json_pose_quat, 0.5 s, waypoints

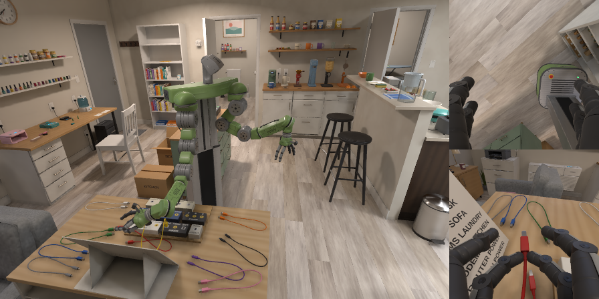R 263 -712 929, -59 -70 -40, -79 62 7, 56, tips 18 -41 147, 18 31 150, -18 10 146, -18 -8 145. L 362 385 982, 0 0 -100, 0 -100 0, 126, tips 18 74 147, 18 -74 147, -18 -74 147, -18 74 147. Base. Camera 1344 -870 1775, -73 54 -43, 61 79 -4
{"right": {"position": [0.263, -0.712, 0.929], "rotation": [0.502, 0.383, -0.745, 0.213], "gripper": 0.056, "thumb": [0.018, -0.041, 0.147], "index": [0.018, 0.031, 0.150], "middle": [-0.018, 0.010, 0.146], "ring": [-0.018, -0.008, 0.145]}, "left": {"position": [0.362, 0.385, 0.982], "rotation": [0.000, -1.000, 0.000, 0.001], "gripper": 0.126, "thumb": [0.018, 0.074, 0.147], "index": [0.018, -0.074, 0.147], "middle": [-0.018, -0.074, 0.147], "ring": [-0.018, 0.074, 0.147]}, "base": [0.000, 0.000, 0.000]}

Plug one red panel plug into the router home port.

{"right": {"position": [0.192, -0.722, 1.030], "rotation": [0.571, 0.293, -0.760, 0.098], "thumb": [0.018, -0.042, 0.147], "middle": [-0.018, -0.003, 0.140], "ring": [-0.018, 0.004, 0.139]}, "left": {"rotation": [0.000, -1.000, 0.000, 0.000]}}
